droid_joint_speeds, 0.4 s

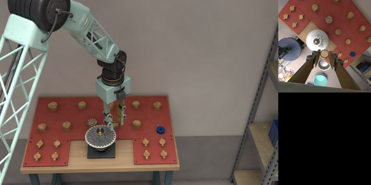R joints 34 34 111 -1 35 -69, 619 -405 197, 1 -2 -100, 59 -81 2, 40. Torso joints 156. Base. Camera -513 -428 1343, 76 -5 -65, -4 -100 3

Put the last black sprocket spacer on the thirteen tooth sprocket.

[-0.18, -0.01, 0.15, 0.02, -0.12, 0.07, 0.83, 0.000, 0.000, 0.000, 0.000]
